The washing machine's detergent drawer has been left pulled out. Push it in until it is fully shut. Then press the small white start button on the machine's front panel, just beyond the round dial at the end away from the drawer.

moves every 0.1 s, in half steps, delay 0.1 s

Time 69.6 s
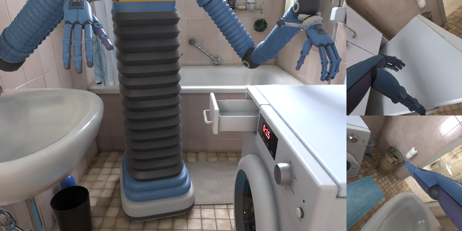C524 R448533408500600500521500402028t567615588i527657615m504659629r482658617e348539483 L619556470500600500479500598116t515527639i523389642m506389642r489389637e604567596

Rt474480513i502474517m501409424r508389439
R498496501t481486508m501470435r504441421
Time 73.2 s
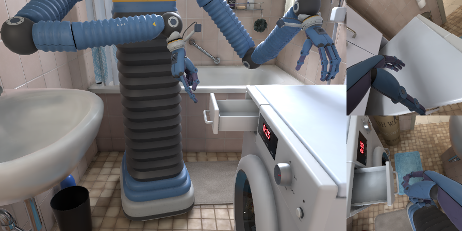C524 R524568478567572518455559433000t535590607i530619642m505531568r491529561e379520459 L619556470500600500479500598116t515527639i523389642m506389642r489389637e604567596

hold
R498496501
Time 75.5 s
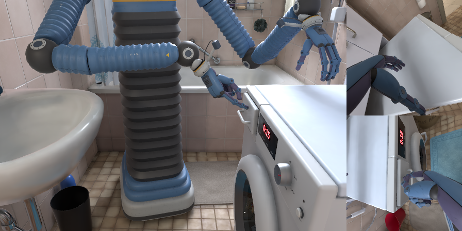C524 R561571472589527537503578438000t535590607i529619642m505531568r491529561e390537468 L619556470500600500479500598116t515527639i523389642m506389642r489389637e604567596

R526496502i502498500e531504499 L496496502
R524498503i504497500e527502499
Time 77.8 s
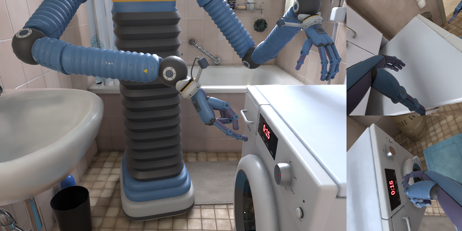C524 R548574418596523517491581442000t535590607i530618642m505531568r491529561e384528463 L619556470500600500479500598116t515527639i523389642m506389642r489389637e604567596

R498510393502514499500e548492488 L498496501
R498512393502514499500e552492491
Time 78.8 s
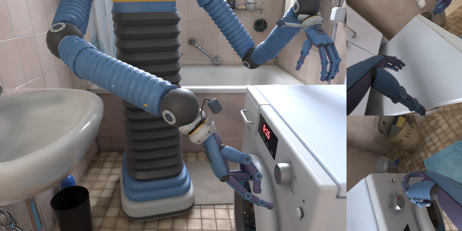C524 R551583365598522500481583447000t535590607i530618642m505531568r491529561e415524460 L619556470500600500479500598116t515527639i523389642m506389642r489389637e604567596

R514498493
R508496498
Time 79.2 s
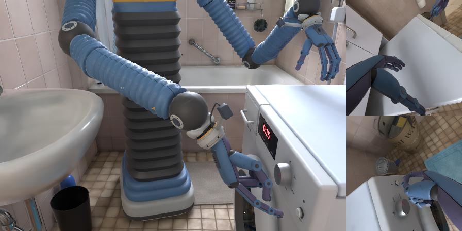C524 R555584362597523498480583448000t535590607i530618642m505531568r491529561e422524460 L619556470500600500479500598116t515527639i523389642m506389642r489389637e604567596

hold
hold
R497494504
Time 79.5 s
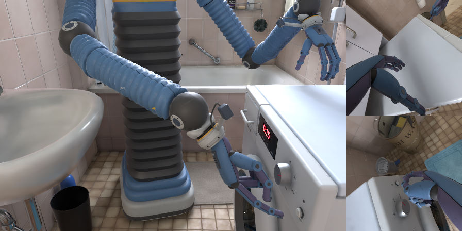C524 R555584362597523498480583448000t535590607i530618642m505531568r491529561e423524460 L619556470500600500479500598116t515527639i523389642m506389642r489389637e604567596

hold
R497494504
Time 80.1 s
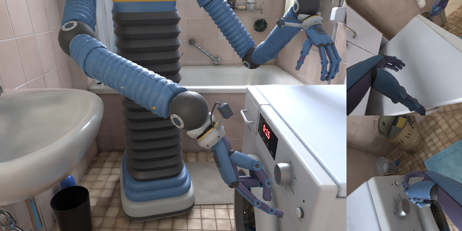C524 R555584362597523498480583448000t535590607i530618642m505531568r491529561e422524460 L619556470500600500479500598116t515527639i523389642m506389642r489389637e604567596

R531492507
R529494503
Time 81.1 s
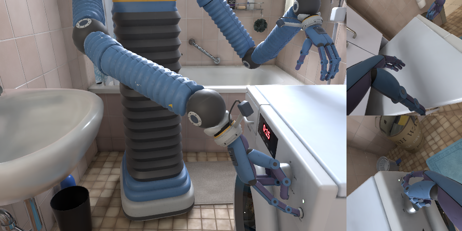C524 R564584362597524497478583448000t535590607i529619641m505531568r491529561e433522462 L619556470500600500479500598116t515527639i523389642m506389642r489389637e604567596

Ri502499501 L498496501
R499494507
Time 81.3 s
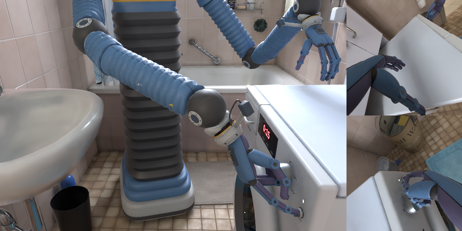C524 R564584362597524497478583448000t535590607i529619641m505531568r491529561e433522462 L619556470500600500479500598116t515527639i523389642m506389642r489389637e604567596

R486494507e491504500
R470494507e471506497
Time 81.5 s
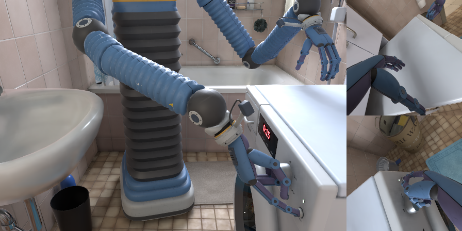C524 R564584362597524497478582448000t535590607i529619642m505531568r491529561e433522462 L619556470500600500479500598116t515527639i523389642m506389642r489389637e604567596

R450488508e447508494
R437484513e428510493
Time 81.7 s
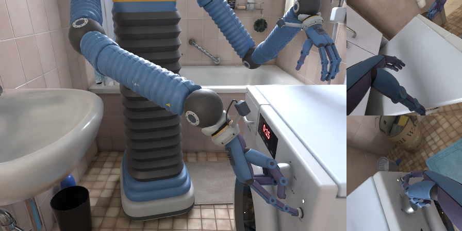C524 R562583363597523497479583448000t535590607i530618642m505531568r491529561e429522461 L619556470500600500479500598116t515527639i523389642m506389642r489389637e604567596

R431478514i499500500e421506492
R434474517e424502493
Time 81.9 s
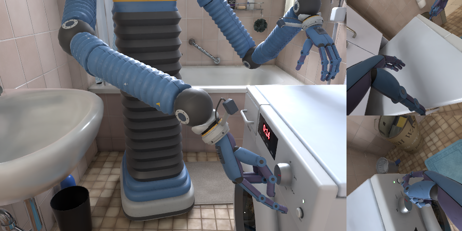C524 R555582363597523497479583448000t535590607i531618642m505531568r491529561e420522459 L619556470500600500479500598116t515527639i523389642m506389642r489389637e604567596

R440472516e432498495
R451474514e444496498 L501496502
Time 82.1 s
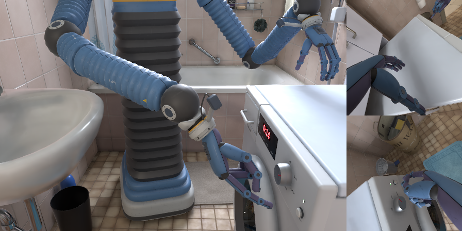C524 R548580365597523497479583448000t535590607i530618642m505531568r491529561e410523458 L618556470500600500479500598116t515527639i523389642m506389642r489389637e604567596

R464478512e462498500
R476484510e478500500
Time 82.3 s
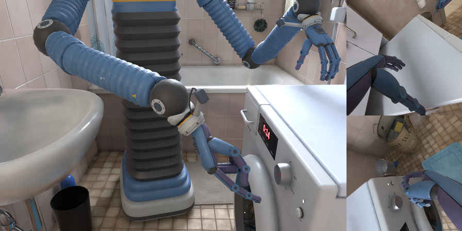C524 R543578366597523497479583448000t535590607i530618642m505531568r491529561e403522458 L619556470500600500479500598116t515527639i523389642m506389642r489389637e604567596

R488490507e494502501
Re505502502
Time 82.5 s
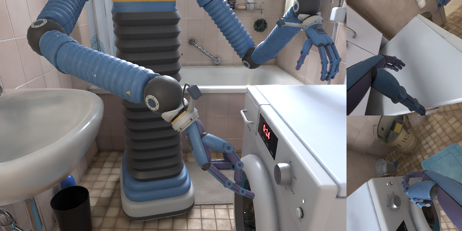C524 R540576367597523498479583448000t535590607i530618642m505531568r491529561e399521458 L619556470500600500479500598116t515527639i523389642m506389642r489389637e604567596

hold
hold
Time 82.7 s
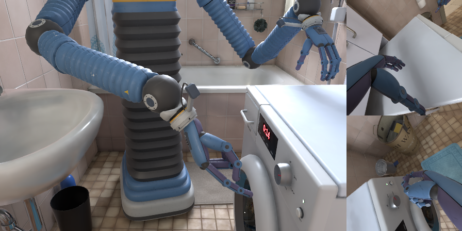C524 R540576367597523498480583448000t535590607i530618642m505531568r491529561e399521458 L619556470500600500479500598116t515527639i523389642m506389642r489389637e604567596

hold
R496496502 L496496502
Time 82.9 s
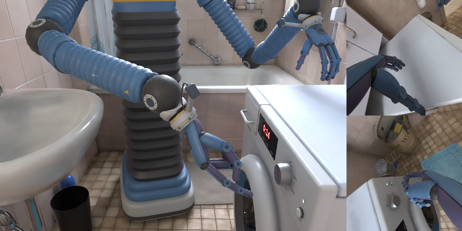C524 R540576367597523498480583448000t535590607i530618642m505531568r491529561e399521458 L619556470500600500479500598116t515527639i523389642m506389642r489389637e604567596

hold
hold
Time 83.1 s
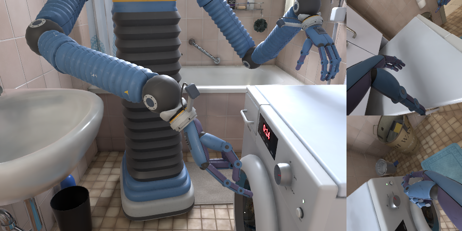C524 R540576367597523498480583448000t535590607i530618642m505531568r491529561e399521458 L619556470500600500479500598116t515527639i523389642m506389642r489389637e604567596

R499496503
hold
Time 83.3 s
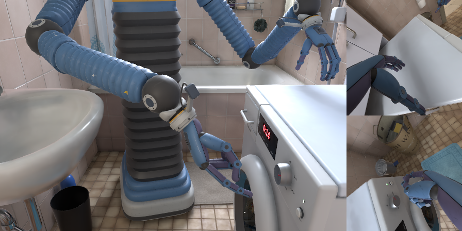C524 R540576367597523498480583448000t535590607i530618642m505531568r491529561e399521458 L619556470500600500479500598116t515527639i523389642m506389642r489389637e604567596

hold
hold
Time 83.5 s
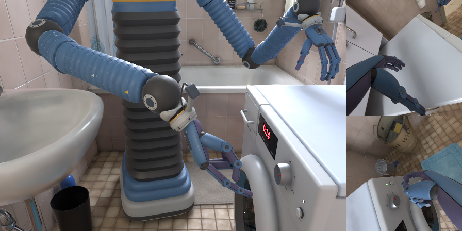C524 R540576367597523498480583448000t535590607i530618642m505531568r491529561e399521458 L619556470500600500479500598116t515527639i523389642m506389642r489389637e604567596

hold
hold
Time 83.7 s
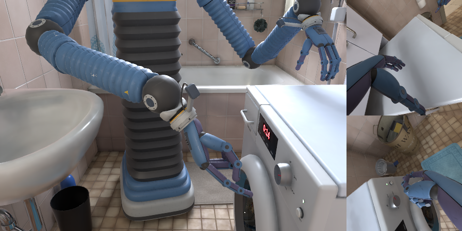C524 R540576367597523498480583448000t535590607i530618642m505531568r491529561e399521458 L619556470500600500479500598116t515527639i523389642m506389642r489389637e604567596

hold
hold
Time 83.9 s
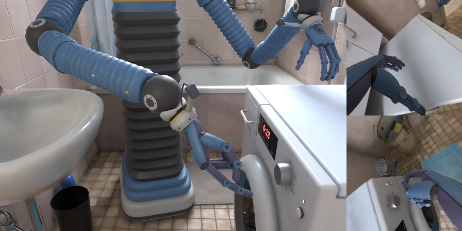C524 R540576367597523498480583448000t535590607i530618642m505531568r491529561e399521458 L619556470500600500479500598116t515527639i523389642m506389642r489389637e604567596

hold
hold
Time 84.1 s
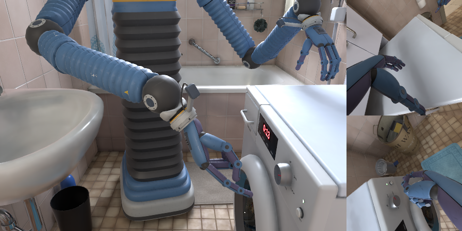C524 R540576367597523498480583448000t535590607i530618642m505531568r491529561e399521458 L619556470500600500479500598116t515527639i523389642m506389642r489389637e604567596

hold
hold
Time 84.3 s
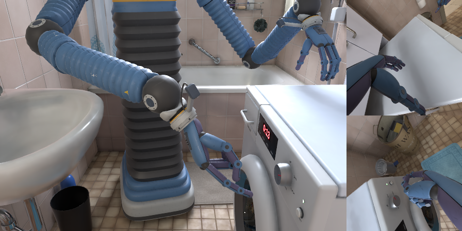C524 R540576367597523498480583448000t535590607i530618642m505531568r491529561e399521458 L619556470500600500479500598116t515527639i523389642m506389642r489389637e604567596

hold
hold
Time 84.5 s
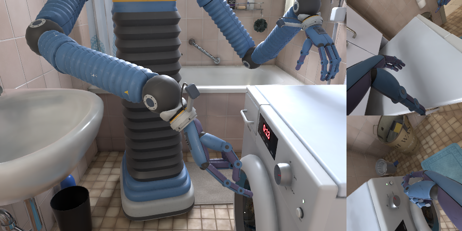C524 R540576367597523498480583448000t535590607i530618642m505531568r491529561e399521458 L619556470500600500479500598116t515527639i523389642m506389642r489389637e604567596

done
